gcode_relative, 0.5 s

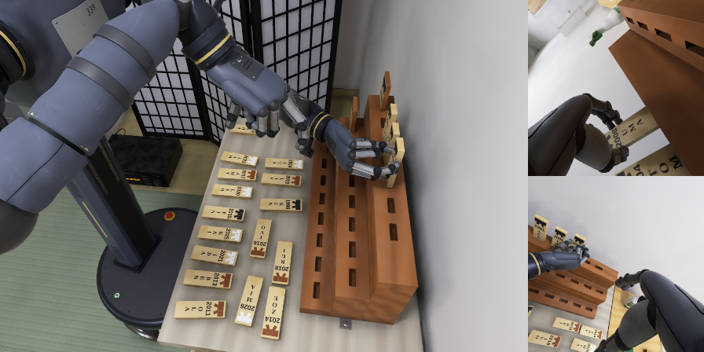R 540 -102 1205, 0 -1 -100, 100 0 0, 96, tips 15 -12 123, 24 105 124, 6 106 125, -10 40 67, -21 39 59. L 740 48 1057, 98 20 0, -20 98 0, 30, tips 14 -24 124, 24 -69 125, 6 -69 125, -10 -43 55, -22 -42 51. Base. Camera 708 -489 1585, -27 60 -76, 93 36 -5

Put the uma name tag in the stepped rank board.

T2 G91 G1 X-0.3 Y-0.8 Z-12.7 A-0.1 B0.1 C-0.1 S15.3
